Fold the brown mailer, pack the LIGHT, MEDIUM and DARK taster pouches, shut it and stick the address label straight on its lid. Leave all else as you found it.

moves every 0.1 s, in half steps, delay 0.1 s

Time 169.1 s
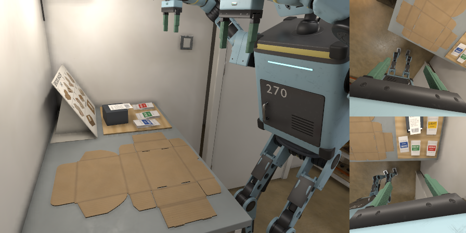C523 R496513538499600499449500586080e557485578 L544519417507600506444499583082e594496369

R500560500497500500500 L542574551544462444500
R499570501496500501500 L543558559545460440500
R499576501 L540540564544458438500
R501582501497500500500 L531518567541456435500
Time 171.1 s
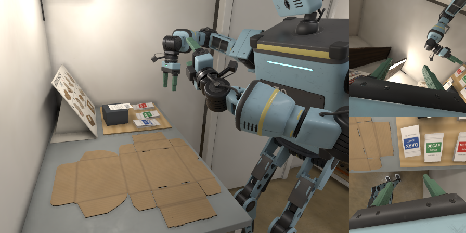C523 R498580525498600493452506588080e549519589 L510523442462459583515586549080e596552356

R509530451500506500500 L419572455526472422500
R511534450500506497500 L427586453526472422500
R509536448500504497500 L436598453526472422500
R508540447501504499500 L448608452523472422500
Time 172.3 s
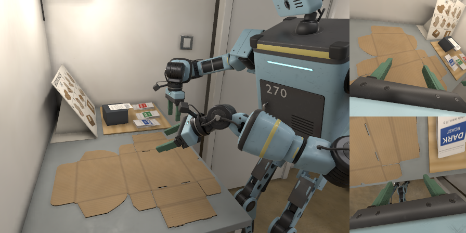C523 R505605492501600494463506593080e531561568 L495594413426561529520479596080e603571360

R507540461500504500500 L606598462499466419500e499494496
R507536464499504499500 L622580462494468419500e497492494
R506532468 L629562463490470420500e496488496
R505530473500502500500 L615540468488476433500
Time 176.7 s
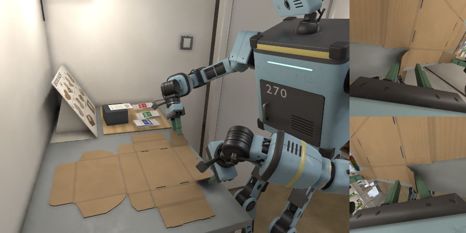C523 R510615472518583447473556579040e539573569 L532615406482583553473444578040e616579354

R520480441508500503495 L480478559493500498495
R521502437508500503500 L480500561492502497500
R520520439507500502500 L480520561492500497500e460496536
R517536447504500502500 L482536554
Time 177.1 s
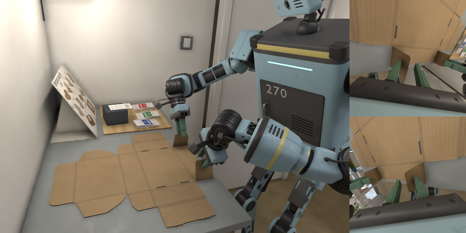C523 R515613459516586451472551581035e534578558 L528612419484586549473449581035e608577360

R513544455 L485544546
R510544469 L490544531
R506534483 L495534518
R503520494 L498520507
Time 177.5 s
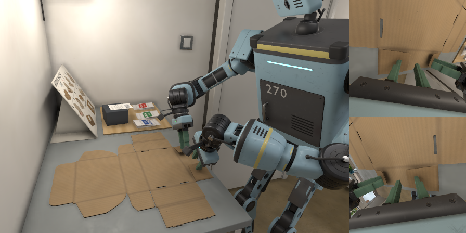C523 R517621451516587453472550582035e534585549 L525621427484587547472450582035e603579367

hold
hold
R516510499 L513508505
R531510501 L528508507
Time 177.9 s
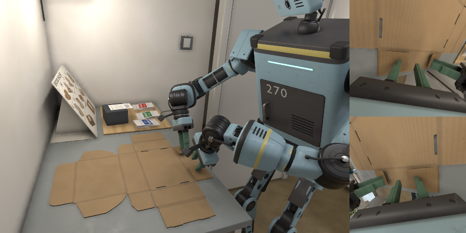C523 R517622451515587453472550582035e534585549 L525622428483587547472450582035e603580368

R549510504 L546508509
R558510504 L555510510
R562512506 L560508510
R566512507 L562508511
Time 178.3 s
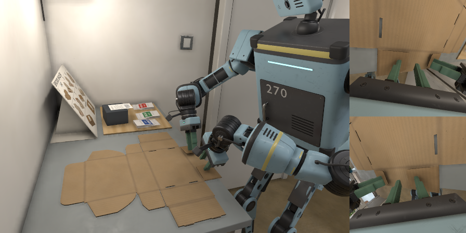C523 R527622452514587453472550582035e537586552 L535622429483587547472450582035e608582364

R568510509 L566508513
R569510507 L567508512
R566510507e515506513 L562508511e538510479
R558508507 L555504510
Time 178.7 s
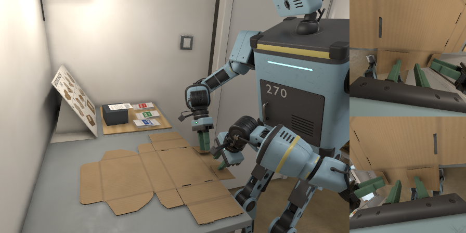C523 R540622454515587453472550582035e541588555 L548622431483587547472450582035e617586360

R546504506 L544500506
R534498507 L534496502
R512480519 L525482486
R491462532 L513462467
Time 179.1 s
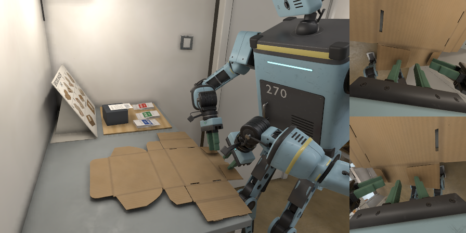C523 R549622456516586452472550582035e543589557 L557622432484587547472450582035e623587357

R483452537 L505452461
R477450540503500500500 L503452456499500499500
R462446548508500503500 L499448439492500497500
R444448554515500505500 L489448423485502495500
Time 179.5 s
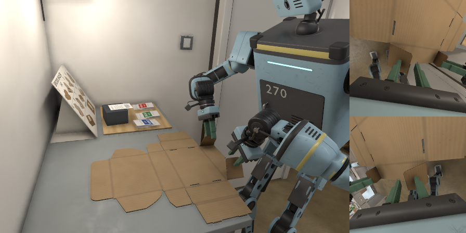C523 R544612464515587454472549583035e541580564 L558612423484587546472451582035e626582351

R420466540518498505500 L461466419482500492500
R401488522518500505540 L434488422482500492540
R392504506518500505540 L420506430480500493540
R391510499520500507540 L414512435480500493540
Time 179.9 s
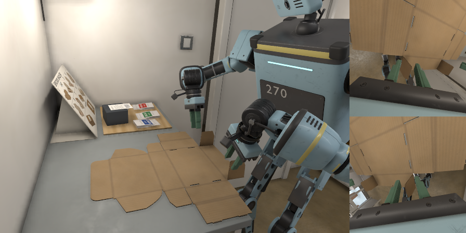C523 R526606471512593465470537588045e535571566 L548605405488593535470464588043e620573347

R394512497520500507528 L414514438480500493529e437464525
R394516497520500507500 L412518439479500495500e433462531
R399528490520500507500 L412530448479500495500
R405542481521500508500 L413544458480500493500
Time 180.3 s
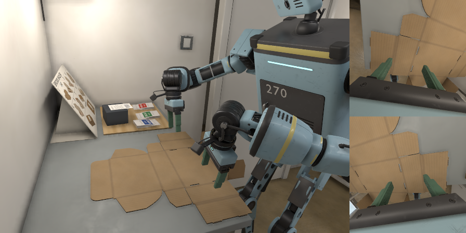C523 R503609471508598479468522592080e527572554 L530609392493598521468478592080e607565352

R418554475518500508500 L419554471480500496500
R431560471517500506500 L429560481482500498500
R457546480511500506500 L454546491487500498500
R482520489505500506500 L479520498
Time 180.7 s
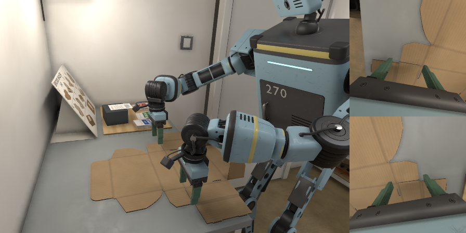C523 R487620465504600492467509594080e522574538 L514620386498600509468491594080e592562367

hold
L500502500499500501500
hold
hold
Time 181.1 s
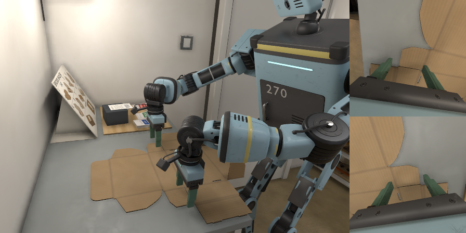C523 R486621464502600494467507594080e522575535 L512621386498600507468493594080e590562370

hold
R499512499500504500500 L490510509500502500500
R496524498500506500500 L479522516500504500500
R499530499 L482526516
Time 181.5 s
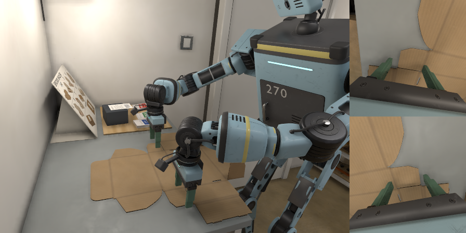C523 R485623464502600493469507595080e522575535 L511623387498600507469493595080e589562372

R500526497 L493522507
L499514501
R501504499
hold
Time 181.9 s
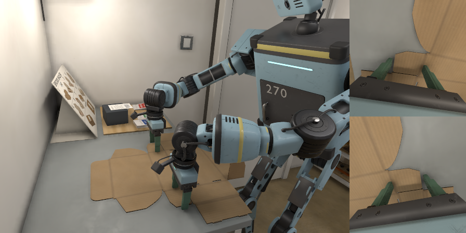C523 R485627464502600494470507595080e523577534 L509626389498600507470493595080e586562377

hold
R503504489 L497504511
R505502479 L495502521
R505496479 L495496521
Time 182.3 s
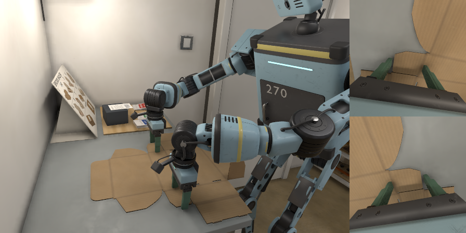C523 R486627463501600494470506595081e523577534 L509626390498600506469494595080e586562377

R503486486 L495486513
R506470483 L495470515504502502500
R508460482493500498500 L495460521
R510452475485500495500 L492454529515502505500
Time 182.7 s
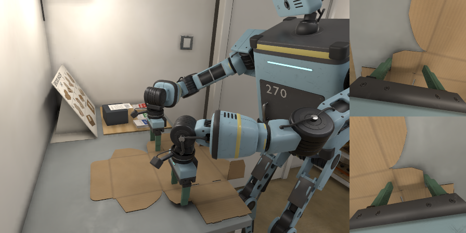C523 R486623462501600495470505595082e522576532 L508622390498600505469495595081e585561377

R508456476473498492473 L493456528527502508474
R500484508465498488500 L503482494535502512500e529510455
R488518541461498487462 L514518462541502512462e542526445
R487542542461498487500 L515542460541500512500
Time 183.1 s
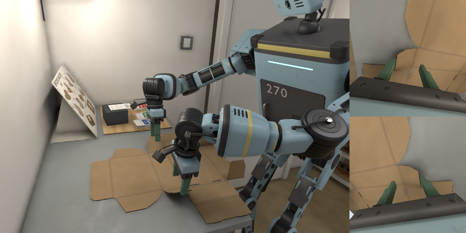C523 R486617463507597478471523593056e522575537 L509616389493597522471477593055e588560372

R492540527462500488500 L510542475538500512500
R495524513476500495500 L503526489524500508500
hold
hold
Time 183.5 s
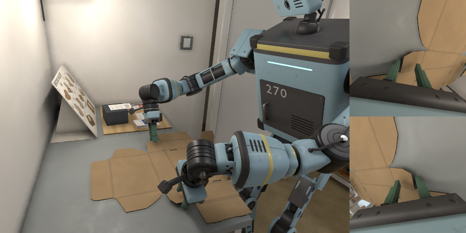C523 R484624468513590458473543586041e528578548 L510623384486590542473456586040e594567366

hold
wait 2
R503502500499500499500
Re498496504
hold
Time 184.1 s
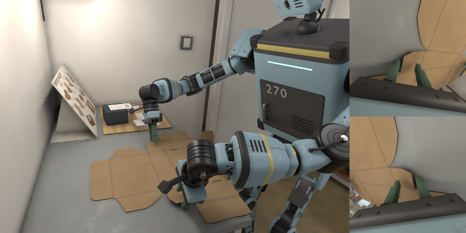C523 R484624468513590458473544586041e529578548 L510623384486590542473456586040e595566366

hold
hold
R502498487486500497500 L497498511515500505500
R507492475473500492500 L490494522527500508500
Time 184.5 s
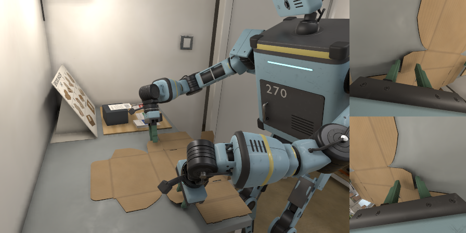C523 R484624468513589457473545585041e528578549 L510622384486589543473455585040e595567366

R510478469480500493500 L489482529521500505500
R512462462 L487462539
R512454459497500500500 L487452542
R513456455500500500500 L487456545
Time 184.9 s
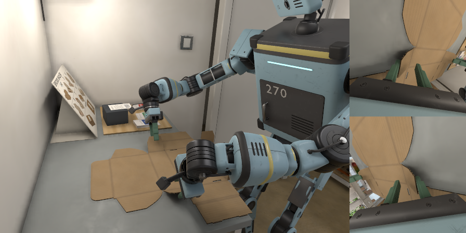C523 R486618461517583447475556579041e529579548 L508617391483583553475444579040e594567367

R515466448504500502500 L485466552497500500500
R518480440507500502494 L482480560493500498495
R518502437508500503500 L479500563492500497500
R517520438508500503500 L480520561492500497500
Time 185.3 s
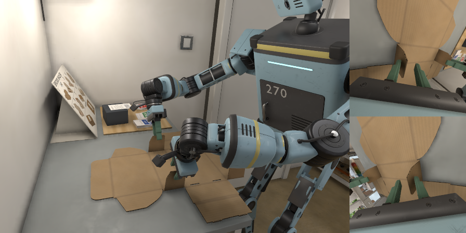C523 R490612449516585450475553581035e526579540 L504611403484585550474447581035e591565371

R517536447 L485536555
R513544455 L488544546
R510544469 L492544529
R506536483 L494536517
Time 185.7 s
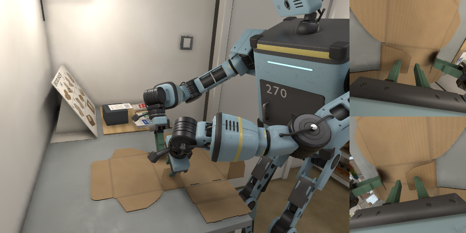C523 R493619439515587452474550583035e525582530 L501619414485587548474450582035e586566380

R502520493 L498520507
hold
L500508503
R501510499
R503510497
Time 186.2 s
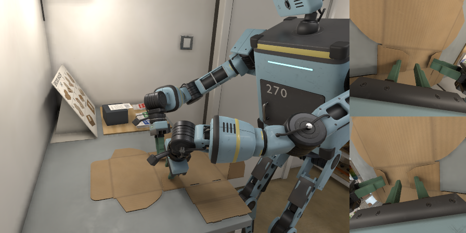C523 R493622438514587452474550583034e526583528 L500621415485587547474450583035e585566383

R504510496 L503508500
R507510493499498499500 L507508499
R510508491 L510508496501498499500
R512508489499496499500 L510508496
L507508496
